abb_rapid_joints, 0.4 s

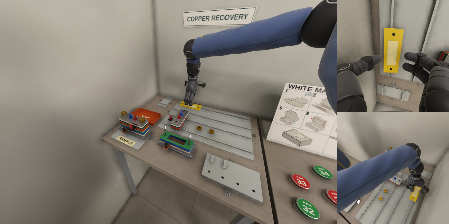R joints 120 17 -120 85 -71 18 -4, 906 -69 57, 19 -6 -98, -92 33 -20, 55, tips 0 -41 167, 15 37 164, -15 36 164. Torso joints 440. Base. Head 7 34. Camera 145 7 470, 82 10 -56, 12 -99 0
MoveAbsJ [119.7,16.6,-119.5,85.4,-71.0,18.2,-3.8], vmax, fine, tool0;
g_MoveTo 54.8;
Set_thumb [0.0,-40.7,167.1];
Set_index [15.2,36.8,163.6];
Set_middle [-15.2,36.5,164.1];
Set_torso [440.3];
Set_base [0.0,0.0,0.0];
Set_head [6.7,34.0];

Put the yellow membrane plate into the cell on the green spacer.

MoveAbsJ [119.3,16.6,-119.5,85.5,-70.8,17.8,-3.7], vmax, fine, tool0;
g_MoveTo 50.2;
Set_thumb [0.0,-36.5,164.5];
Set_index [15.2,33.7,162.3];
Set_middle [-15.2,34.4,162.5];
Set_base [-0.1,0.1,0.0];
